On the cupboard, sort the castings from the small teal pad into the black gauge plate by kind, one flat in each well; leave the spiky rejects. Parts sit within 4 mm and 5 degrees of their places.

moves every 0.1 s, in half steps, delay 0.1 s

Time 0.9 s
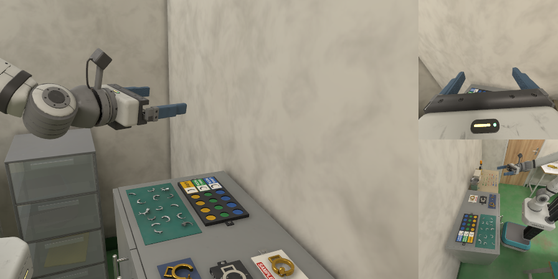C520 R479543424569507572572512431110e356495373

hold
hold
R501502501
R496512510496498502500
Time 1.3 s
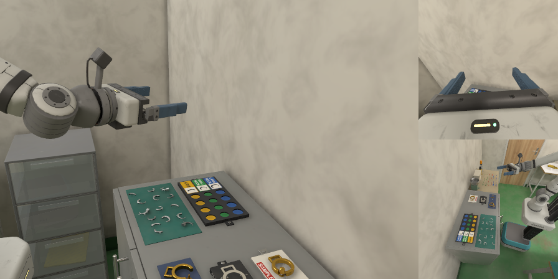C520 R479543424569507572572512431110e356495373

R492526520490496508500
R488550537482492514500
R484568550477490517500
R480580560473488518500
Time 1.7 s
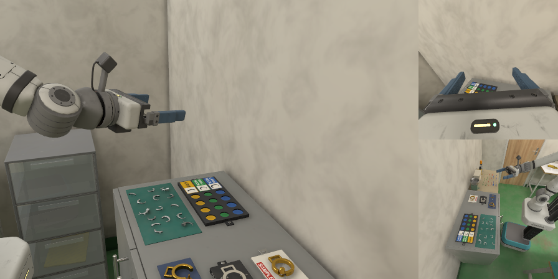C520 R477550429565518574573510433110e357495372

R479584562471486520500
R479584562471486520500
R480582560473486518500
R479582562471486517500
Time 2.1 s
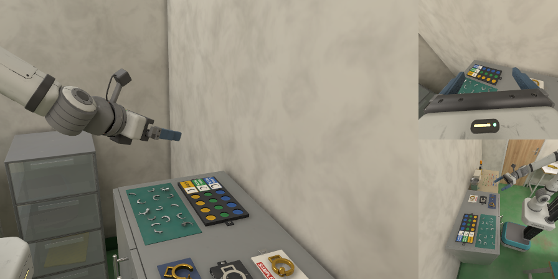C520 R473567442554540573578507438110e365494371

R479584562471486517500
R479582562470488516500
R477582560470488516500
R479582562470488516500
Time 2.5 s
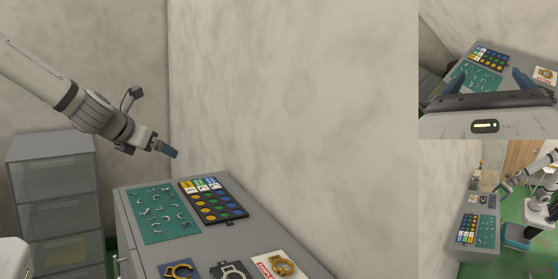C520 R469584454542561567583504444110e377493376

R479584562470486516500
R479584562470486516500
R477582560471488514500
R477580560471488514500
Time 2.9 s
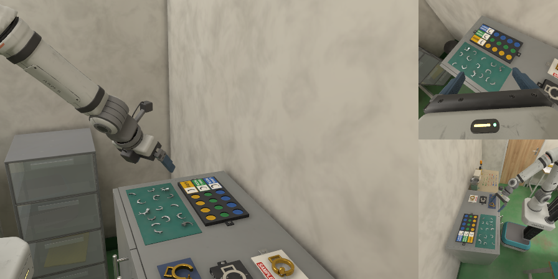C520 R464602467529578555588502452110e390495387

R478574556472488513500
R482562546476490511500
R486546533483494506500
R492524517490496505500
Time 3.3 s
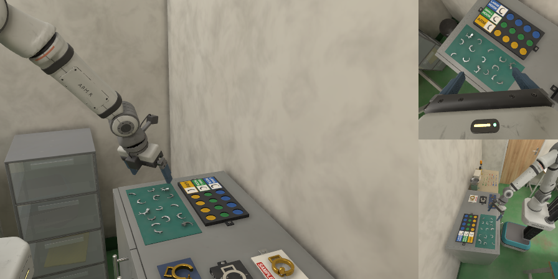C520 R460616477519589541591500458110e401500401

R496510507
hold
hold
hold
R506516500500504500460
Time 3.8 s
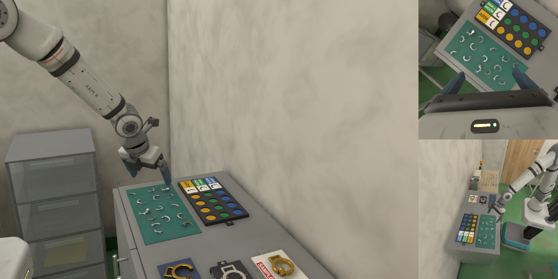C520 R459618479517591539591500459110e403502405

R513536501497510500460
R524566500496518502460
R531588501497522503460
R535600500497524506460
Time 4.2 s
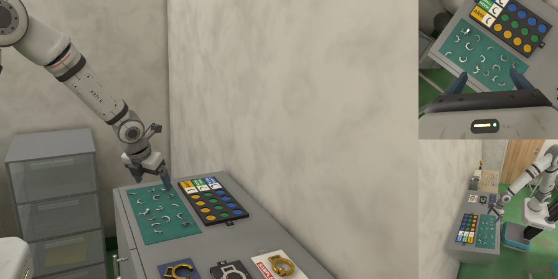C520 R462625479519591536588500453093e406505409

R534596501497524503460
R528576502497520503468
R518556501499516501500
R511532499
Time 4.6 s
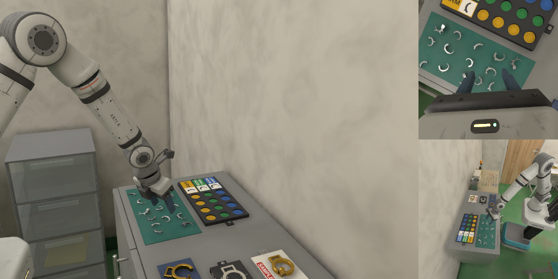C520 R469644479522593531580501440057e417514420

R506514500500504500500
hold
hold
hold
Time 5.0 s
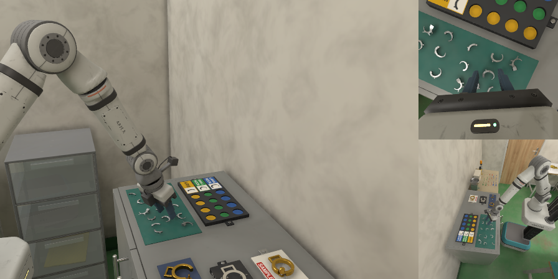C520 R470649479523593530577502436043e420517422

R497510500500496500497
R497520500500494500500
R499522499
R500516500
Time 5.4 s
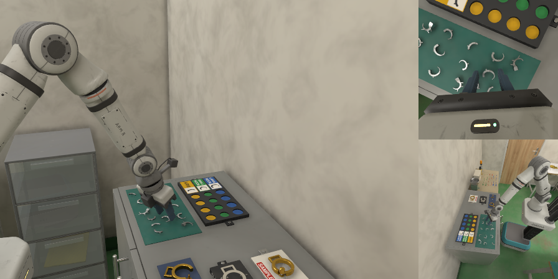C520 R470651479522593530578502438042e421518423

R500510500
R500506500500500500489
hold
R494506503499498501500
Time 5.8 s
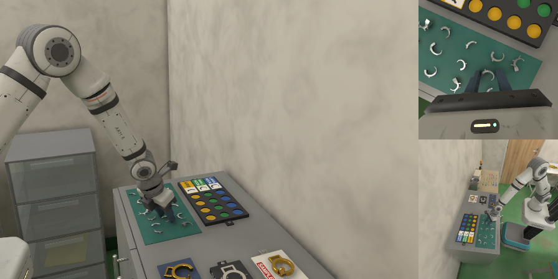C520 R470652479523592531579501438033e422519424

hold
R496504504
R496492504
R500476506
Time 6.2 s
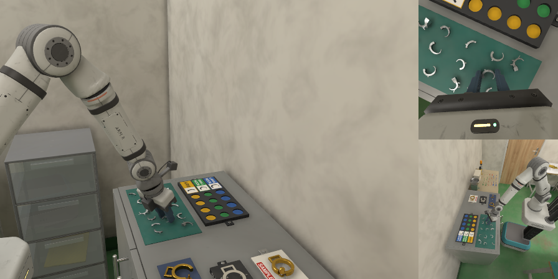C520 R470652479523592531579501439031e421519424

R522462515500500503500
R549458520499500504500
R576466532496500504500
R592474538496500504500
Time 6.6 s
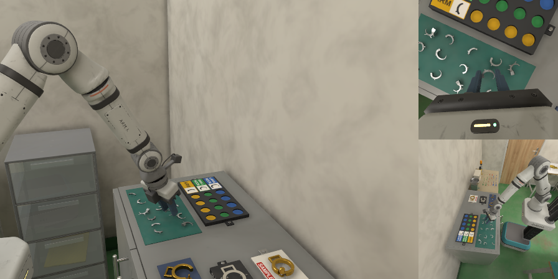C520 R474646481521593530579502439030e421518422

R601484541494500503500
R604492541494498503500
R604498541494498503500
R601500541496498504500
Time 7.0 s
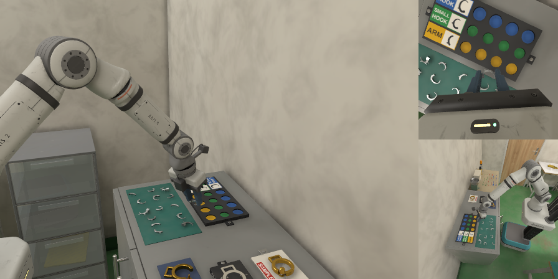C520 R494643489518595526579501439030e430526425

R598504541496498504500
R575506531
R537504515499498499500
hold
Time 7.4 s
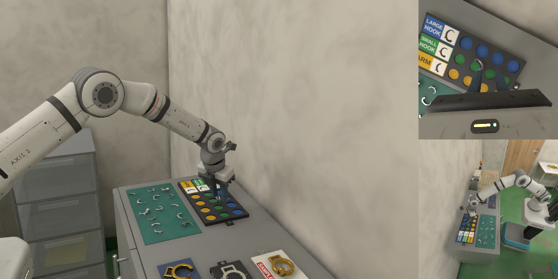C520 R513644496514596523580502440029e441542430

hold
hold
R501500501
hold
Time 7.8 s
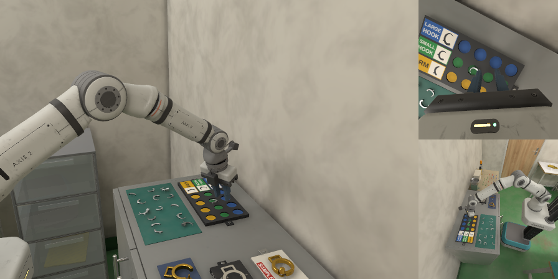C520 R514644497515596523580501441029e442543430

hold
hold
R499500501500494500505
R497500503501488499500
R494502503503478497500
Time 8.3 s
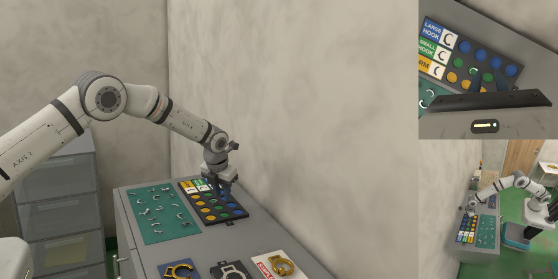C520 R514644497515596523581501442029e442543431

R493502505503470497500
R492502506503464497500
R493502507504464498500
R492504506504464498500
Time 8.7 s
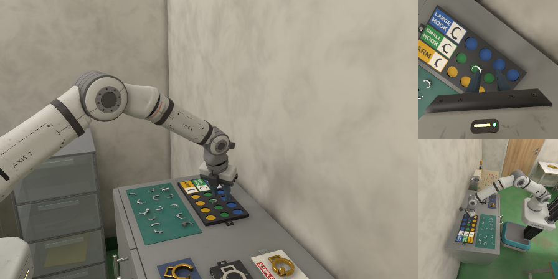C520 R513644498512595528591501459034e442543430

R493502505504464498500
R490504505504462498500
R490504505504462498500
R490504505504464498500
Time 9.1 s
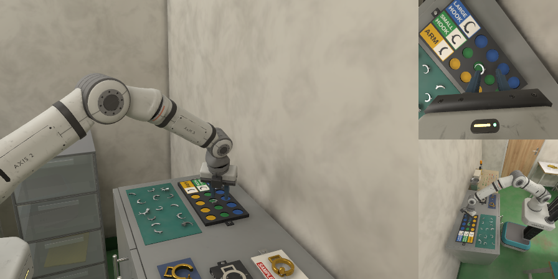C520 R512645499505594533599501483034e444544429

R492502506504464498500
R492502506506464500500
R492504506504464501500
R492504503504464501500
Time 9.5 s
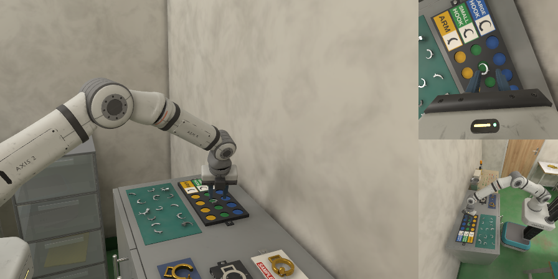C520 R510645501496593536600500510034e446547429

R492502503503464500500
R492502503504464498500
R493504505504466501500
R494502503504472501500
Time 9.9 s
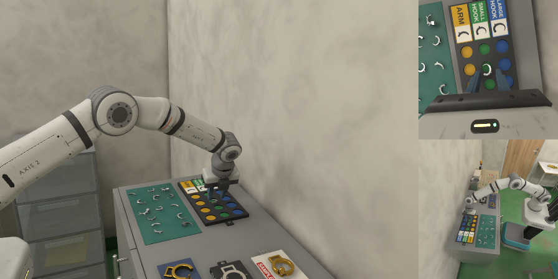C520 R508646501487592536594500535034e448551430

R496502502501480501500
R496500502500488500500
hold
hold
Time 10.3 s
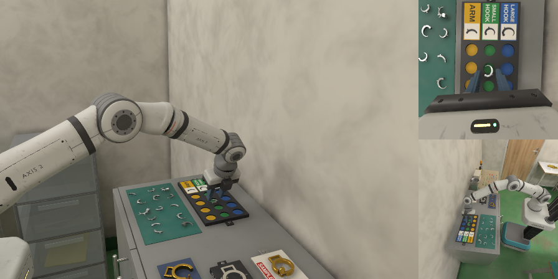C520 R507647502480591535587500549034e450555430

hold
R500506500500502500497
R500514500501504501500
R500518500
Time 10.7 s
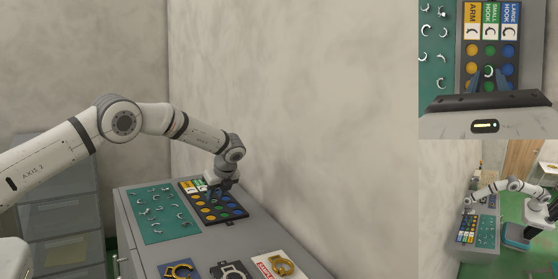C520 R507648502480591535588500548031e450555430

R500514500501502499500
hold
R499502501
hold
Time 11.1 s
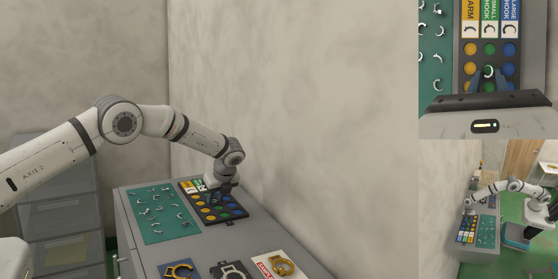C520 R507650502481591536588500547031e450556430

R499502501500500500488
hold
hold
R501502501
hold
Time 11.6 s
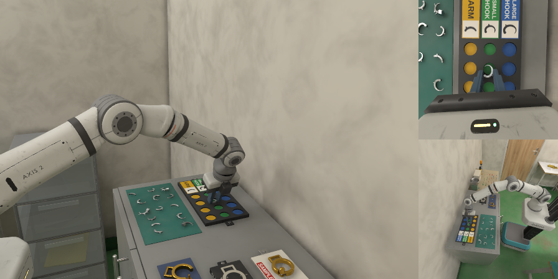C520 R507650502481591536588500547021e450556430

hold
R500494500
R500480500
R503470503500504500500
R510470507500510500500
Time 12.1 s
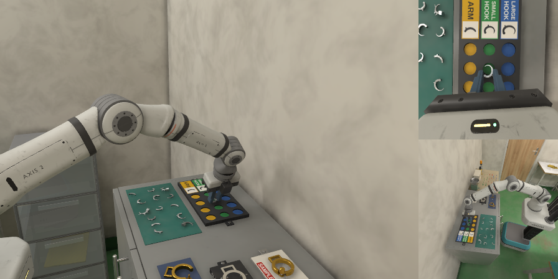C520 R507648502481591536588500547021e450555430

R519480512500518500500
R529490516500526500500
R532496518500530500500
R532500518500530500500
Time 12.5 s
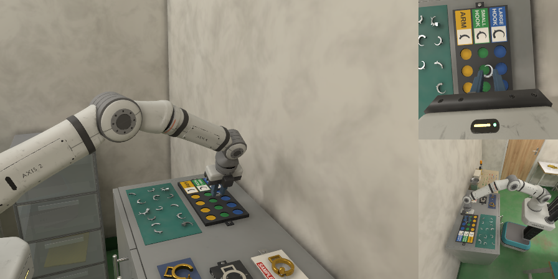C520 R511644504485591538593500537021e450555430

R528504517501524501500
R522510515501520501500
R515514508500514500500
R507516504
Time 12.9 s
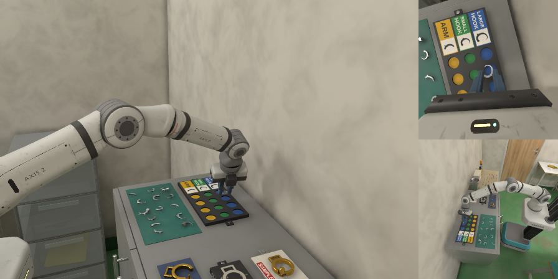C520 R517645507492591540598500519021e451559431

R501510501
hold
hold
hold
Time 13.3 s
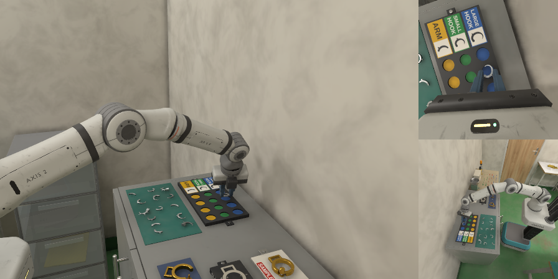C520 R517647508493591540599500517021e451561432

R501504499
R500510497
R500512497
R501508499
R500506500
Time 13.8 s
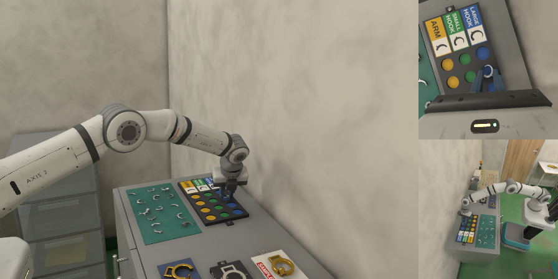C520 R517649508493591540599500517021e451561432

R500506500500502500507
hold
R500502500500500500500
hold
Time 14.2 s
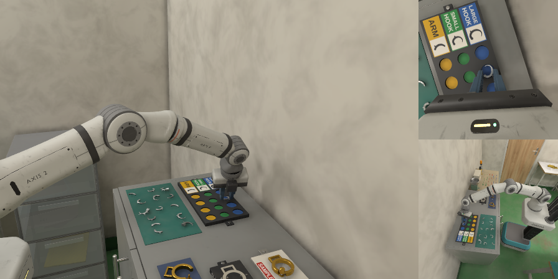C520 R518650508494591540599500516027e452562432

R497500500
R497488500
R493474499500500500507
R474462493
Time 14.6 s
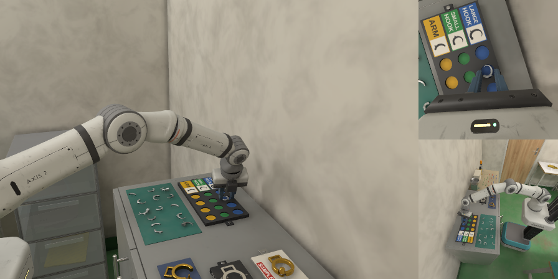C520 R518649508493591540599500516028e451562432

R448464485500502500500
R420474478499504499500
R401490475497504500500
R391498471497504500500
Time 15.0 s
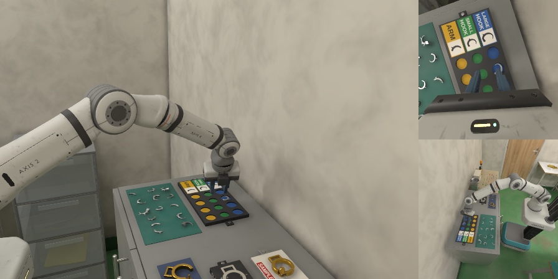C520 R508643505494591540599500515035e445547430

R390500472
R390500470497504500500
R391504471
R394508474
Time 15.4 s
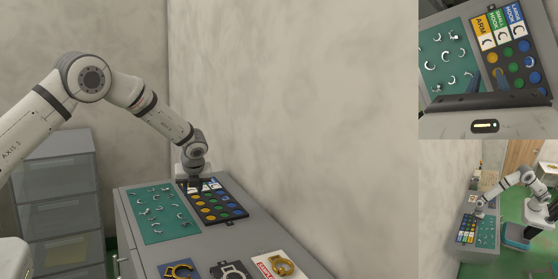C520 R486643500496592539599499512035e433531427

R401514475499500501500
R420522478
R440526483497500500500
R466522490
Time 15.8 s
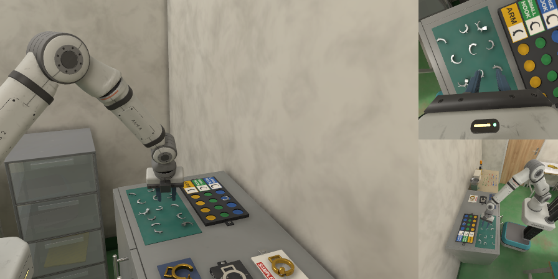C520 R466645495496592539599500511035e424522426

R484516496
hold
R500504500
hold
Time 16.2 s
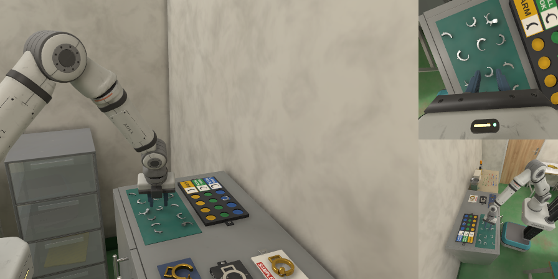C520 R462649494496592538599500512035e423522427

hold
R501508501500498500497
R501516501
R501520501501498501500
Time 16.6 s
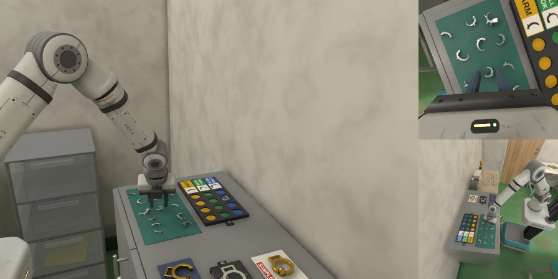C520 R462650494496592538599500512035e423523427

R500518500
hold
hold
R503506500499500499488
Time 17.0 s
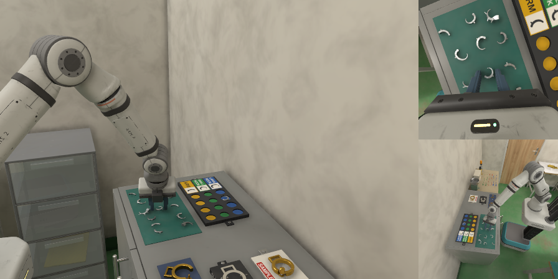C520 R462652494495592539599500513032e425525428

hold
hold
hold
R503502500
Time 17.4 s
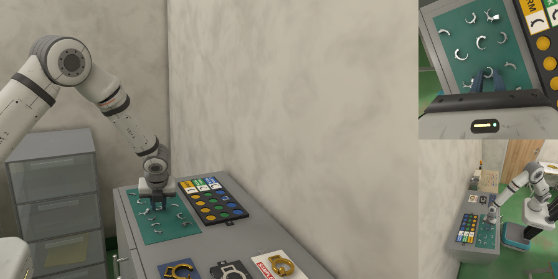C520 R462652494494592538599501513022e425525428

R503490500
R506476500
R524462498
R549460491
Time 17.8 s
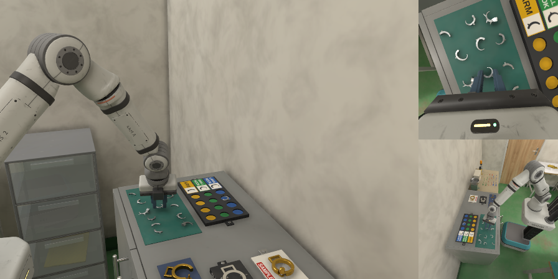C520 R462649494495592538599500513021e424523427

R580466484500502500500
R597476480
R604486478500502500500
R604496478
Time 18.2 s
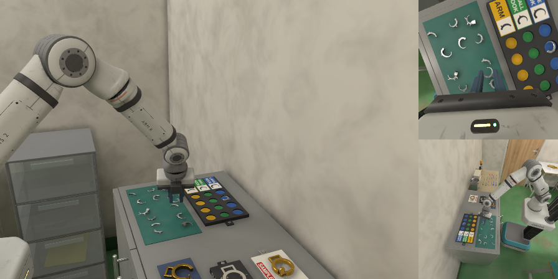C520 R479643490495592538599500512021e429524423

R604498478
R604500478
R601504478
R594510480
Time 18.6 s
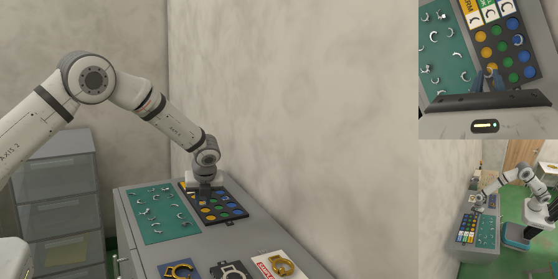C520 R500643486495592538599501512021e439531421

R577516484
R558522490
R532522494501498499500
R513516498
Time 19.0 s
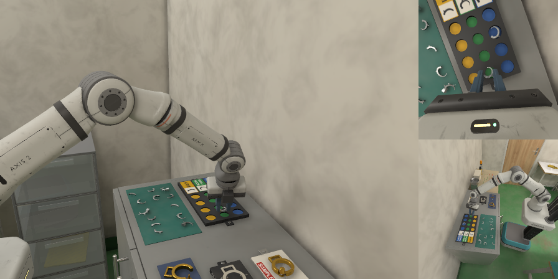C520 R515647483495592538599501512021e449542420

R503506500
hold
hold
R499506499
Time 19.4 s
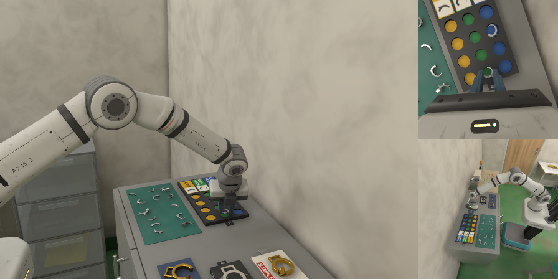C520 R516648483495592538599500513021e450544420

R496510499
R496510499
R499506499500500500507
R500504500
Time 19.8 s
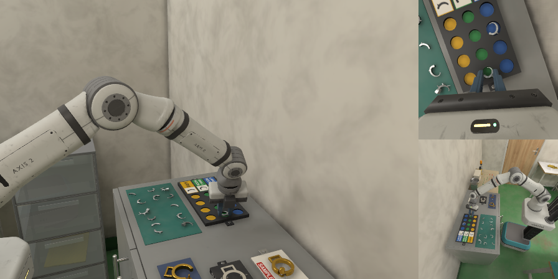C520 R515650483495592538599500513021e450544420

hold
R500502500
R497500500
R497488500
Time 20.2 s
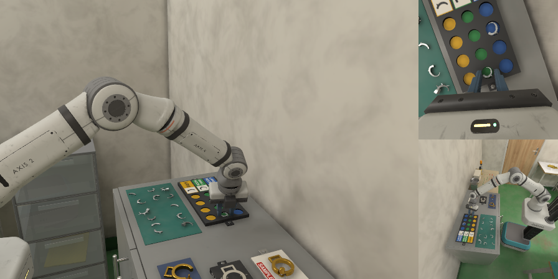C520 R515650482495592538599500512028e450544420

R493474499500500500511
R476464494499502499500
R450464490
R423476486497502500500
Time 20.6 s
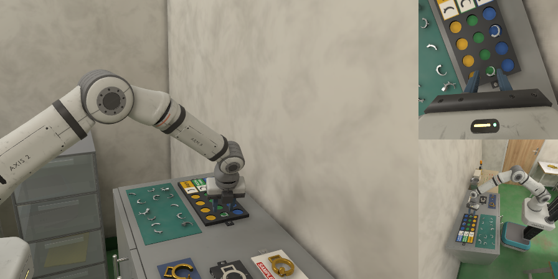C520 R512645482496592538599500512039e448541419

R406490482497502500500
R399500480497502500500
R397500479497502500500
R397500479496502502500
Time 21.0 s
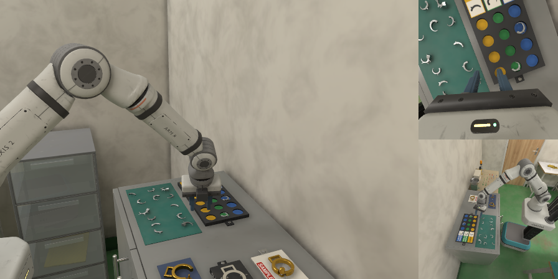C520 R493643478497593537599499510039e438528417

R397502479496500502500
R400508482
R406514482497498500500
R423522484
